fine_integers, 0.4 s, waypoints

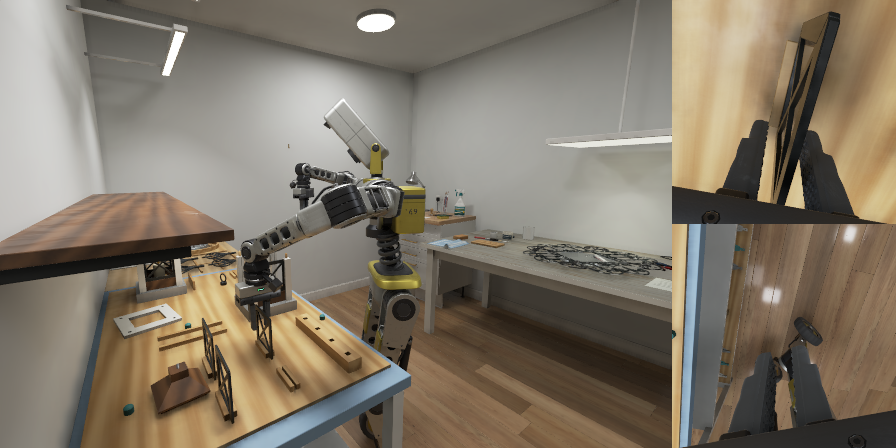R 329 -349 291, 0 0 -100, -56 -83 0, 14. L 428 345 76, 0 0 -100, 87 50 0, 26. Base. Camera 262 1139 486, -6 -98 -17, -100 6 -1
32916,-34930,29063,-30010,9204,1,1427,42793,34458,7614,-15734,-27139,18,2564,0,0,0

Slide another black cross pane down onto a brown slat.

32914,-34930,29060,-30009,9204,4,1427,42804,34456,7598,-15742,-27138,13,0,-1,1,-2
